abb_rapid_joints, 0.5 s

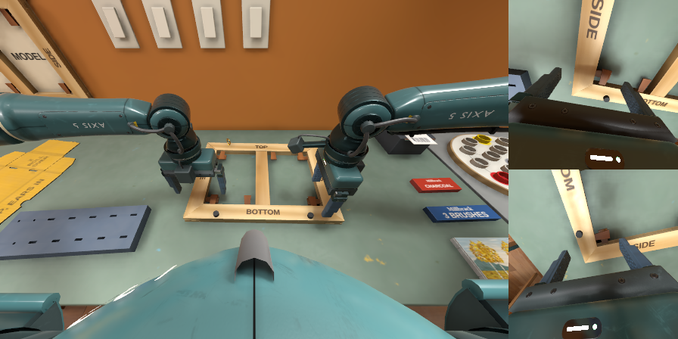R joints 114 47 -112 128 -79 78 -12, 342 -162 882, 0 0 -100, 100 -2 0, 90. L joints 100 44 -101 120 -86 82 74, 377 142 856, 0 -1 -100, -2 -100 1, 110. Torso joints 291. Base. Head 0 47. Camera 109 0 1218, 68 0 -73, 0 -100 0
T_ROB_R: MoveAbsJ [114.2,46.9,-111.5,128.5,-79.2,77.6,-11.7], vmax, fine, tool0;
T_ROB_R: g_MoveTo 90.4;
T_ROB_L: MoveAbsJ [99.5,43.6,-101.2,120.3,-85.9,81.9,74.4], vmax, fine, tool0;
T_ROB_L: g_MoveTo 110.0;
Set_torso [290.7];
Set_base [0.0,0.0,0.0];
Set_head [0.0,47.1];

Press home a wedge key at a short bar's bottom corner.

T_ROB_L: MoveAbsJ [95.1,42.5,-104.0,120.0,-91.6,78.8,75.8], vmax, fine, tool0;
Set_base [-0.1,0.2,0.0];
